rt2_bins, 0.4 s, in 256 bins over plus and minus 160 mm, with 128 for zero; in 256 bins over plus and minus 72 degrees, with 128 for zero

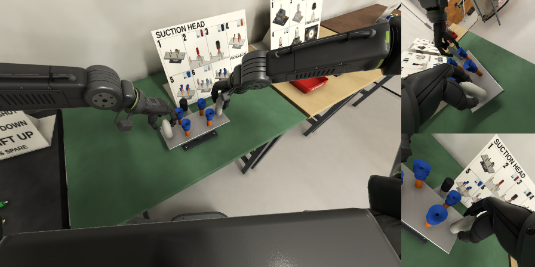R 499 -100 123, -1 -1 -100, 89 46 -2, 33, tips 12 16 105, 20 62 106, 5 62 105, -8 33 54, -18 33 49. L 413 91 124, -1 2 -100, -43 90 2, 32, tips 13 -17 104, 20 -62 105, 5 -62 105, -8 -34 53, -18 -32 48. Base. Camera 123 -5 510, 54 -4 -84, -7 -100 0

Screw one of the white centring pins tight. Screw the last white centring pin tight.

0 130 128 129 128 128 196 152 128 128 128 128 128 128 128 128 128 128 129 129 128 128 128 128 126 128 127 128 196 151 128 129 128 128 128 128 128 128 128 128 128 129 128 128 129 128 128 128
